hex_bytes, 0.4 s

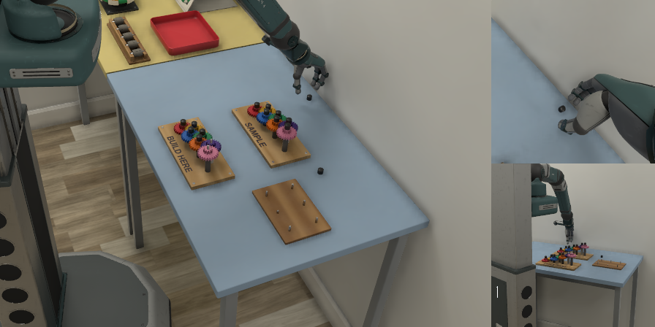R 233 1045 1489, 0 100 -1, 84 0 54, 45, tips 15 17 124, 24 77 125, 6 76 125. Base. Camera 1096, 4 67 74, 100 -6 0

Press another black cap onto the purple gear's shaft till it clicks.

80781382B800800800881800800800800800800800800800800800800
